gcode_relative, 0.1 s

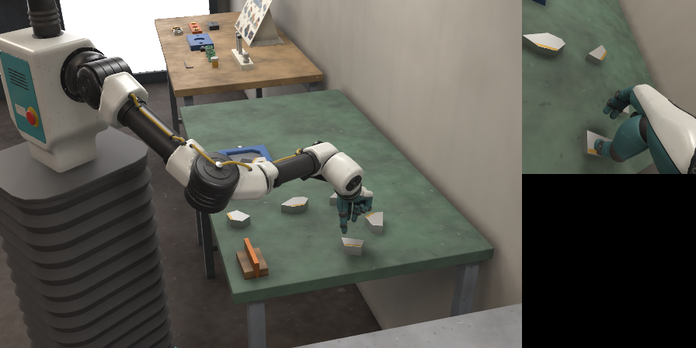R 416 -550 74, 0 -1 -100, 94 33 -1, 42, tips 15 18 125, 24 75 125, 7 75 126, -10 40 66, -21 39 60. Base. Camera -645 -1287 918, 63 61 -48, 69 -73 -3

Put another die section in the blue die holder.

G91 G1 X-2.2 Y-5.9 Z-6.4 A0.2 B-0.2 C2.9 S42.0
